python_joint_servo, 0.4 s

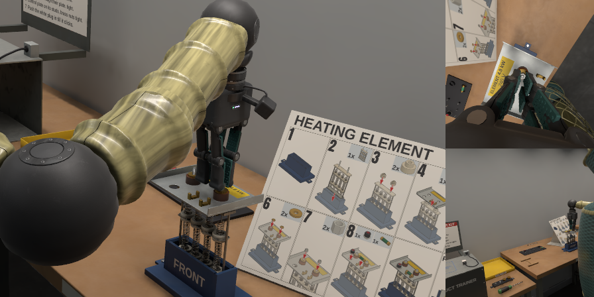R joints 92 59 100 104 94 100 117, 726 -336 216, 1 2 -100, -95 -31 -1, 9. Torso joints 593. Camera 169 -1254 646, 49 80 -34, 86 -50 9
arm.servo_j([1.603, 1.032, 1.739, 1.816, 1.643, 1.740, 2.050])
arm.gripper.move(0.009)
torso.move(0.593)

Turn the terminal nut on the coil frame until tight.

arm.servo_j([1.606, 1.018, 1.729, 1.789, 1.630, 1.733, 2.807])
arm.gripper.move(0.000)
torso.move(0.596)
